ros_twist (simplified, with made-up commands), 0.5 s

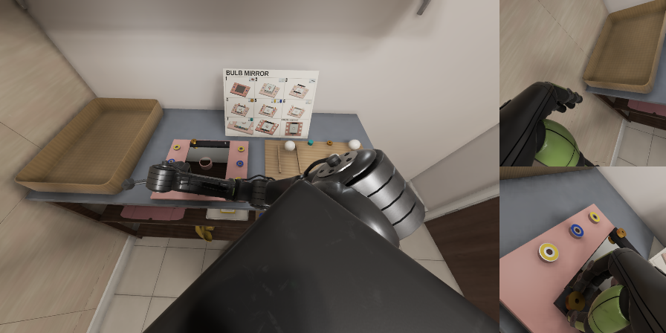R 495 -78 44, 0 0 -100, 86 -52 0, 19, tips 15 26 125, 23 61 124, 6 58 123, -10 43 56, -22 42 51. L 441 274 450, 0 0 -100, -100 0 0, 96, tips 15 12 123, 21 -106 124, 4 -106 125, -13 -107 122, -28 -104 102. Base. Head -44 55. Camera 73 -47 619, 41 -40 -82, -69 -72 0

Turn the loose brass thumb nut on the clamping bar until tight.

right_twist: {linear: {x: -0.003, y: 0.006, z: 0.000}, angular: {x: 0.01, y: 0.01, z: 0.01}}
right_gripper: {position: 0.004}
right_thumb: {thumb_x: 0.001, thumb_y: 0.002, thumb_z: -0.001}
right_index: {index_x: 0.000, index_y: -0.002, index_z: 0.001}
right_middle: {middle_x: 0.000, middle_y: 0.000, middle_z: 0.000}
right_ring: {ring_x: 0.000, ring_y: 0.000, ring_z: 0.000}
right_little: {little_x: 0.000, little_y: 0.000, little_z: 0.000}
left_twist: {linear: {x: 0.001, y: 0.000, z: 0.000}, angular: {x: 0.00, y: 0.00, z: 0.00}}
left_gripper: {position: 0.096}
left_thumb: {thumb_x: 0.000, thumb_y: 0.000, thumb_z: 0.000}
left_index: {index_x: 0.000, index_y: 0.000, index_z: 0.000}
left_middle: {middle_x: 0.000, middle_y: 0.000, middle_z: 0.000}
left_ring: {ring_x: 0.000, ring_y: 0.000, ring_z: 0.000}
left_little: {little_x: 0.000, little_y: 0.000, little_z: 0.000}
cmd_vel: {linear: {x: 0.000, y: 0.000}, angular: {z: 0.000}}
head: {pan: 0.00, tilt: 0.00}
